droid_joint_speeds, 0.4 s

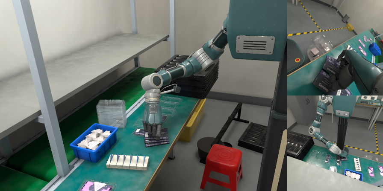R joints 35 18 -70 92 67 -66 -56, 353 113 15, 1 -2 -100, -40 92 -3, 31, tips 16 15 107, 16 79 107, 6 43 74, -10 40 66, -22 39 60. Torso joints 753. Base. Camera 9 900 598, 41 -81 -42, -90 -42 -6

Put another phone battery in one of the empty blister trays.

[-0.01, 0.00, -0.01, -0.03, 0.00, 0.02, -0.03, 0.68, 0.000, 0.000, 0.000, 0.000, 0.000, 0.000, 0.000, 0.000, 0.000, 0.000, 0.000, 0.000, 0.000, 0.000, 0.000, 0.000, 0.000, 0.000, 0.000]
